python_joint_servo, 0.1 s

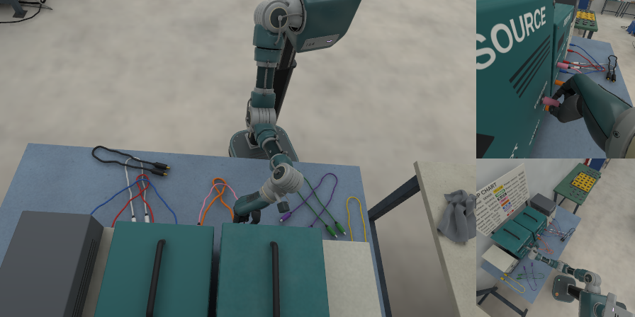R joints 34 12 5 81 -35 -94 102, 623 -419 160, 48 -18 -86, -36 -93 -1, 3, tips 14 35 124, 15 61 125, 6 45 62, -10 43 56, -22 42 50. Torso joints 785. Base. Camera 854 -593 1108, -44 21 -87, 31 95 8
arm.servo_j([0.589, 0.210, 0.093, 1.413, -0.608, -1.634, 1.788])
arm.gripper.move(0.003)
arm.move_thumb(0.014, 0.035, 0.124)
arm.move_index(0.015, 0.061, 0.125)
arm.move_middle(0.006, 0.045, 0.062)
arm.move_ring(-0.010, 0.043, 0.056)
arm.move_little(-0.022, 0.042, 0.050)
torso.move(0.785)
base.move(0.000, 0.000, 0.000)

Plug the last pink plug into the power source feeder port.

arm.servo_j([0.609, 0.211, 0.090, 1.378, -0.608, -1.611, 1.797])
arm.gripper.move(0.000)
arm.move_thumb(0.021, 0.063, 0.112)
arm.move_index(0.021, 0.031, 0.111)
arm.move_middle(0.006, 0.044, 0.062)
arm.move_ring(-0.011, 0.043, 0.055)
